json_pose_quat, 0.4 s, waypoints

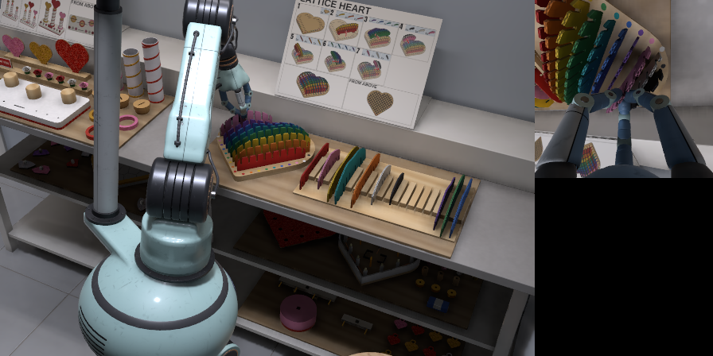R 408 395 886, 15 -19 -97, 36 93 -12, 1, tips 0 -11 146, 5 5 145, -6 5 145. Base. Camera -546 -914 1906, 49 62 -61, 78 -62 0
{"arm": {"position": [0.408, 0.395, 0.886], "rotation": [0.094, 0.176, 0.977, -0.079], "gripper": 0.001, "thumb": [0.000, -0.011, 0.146], "index": [0.005, 0.005, 0.145], "middle": [-0.006, 0.005, 0.145]}, "base": [0.000, 0.000, 0.000]}

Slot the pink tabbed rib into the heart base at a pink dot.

{"arm": {"position": [0.408, 0.395, 0.878], "rotation": [0.096, 0.174, 0.978, -0.063], "gripper": 0.000, "thumb": [0.000, -0.001, 0.141], "index": [-0.005, -0.003, 0.138], "middle": [0.004, -0.002, 0.138]}}
